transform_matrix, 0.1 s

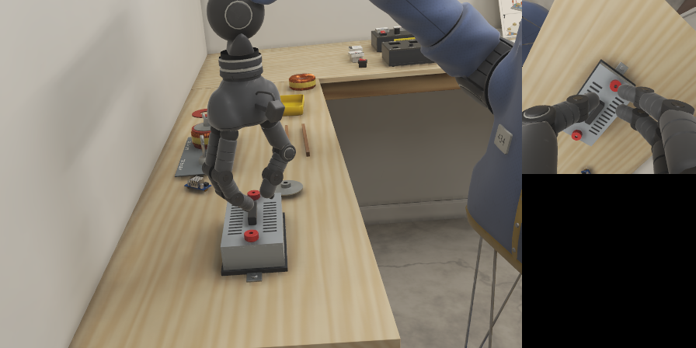R 674 134 128, 1 1 -100, 92 38 1, 23, tips 0 -25 175, 15 21 177, -15 21 177. Camera 755 906 494, -11 -91 -40, -98 16 -9
matrix: -0.381 0.925 0.009 0.674 0.925 0.381 0.010 0.134 0.006 0.012 -1.000 0.128; gripper: 0.023; thumb: 0.000 -0.025 0.175; index: 0.015 0.021 0.177; middle: -0.015 0.021 0.177

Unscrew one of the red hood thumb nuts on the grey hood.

matrix: -0.383 0.924 -0.011 0.674 0.924 0.383 -0.003 0.134 0.002 -0.011 -1.000 0.123; gripper: 0.017; thumb: 0.000 -0.020 0.174; index: 0.015 0.018 0.176; middle: -0.015 0.018 0.176
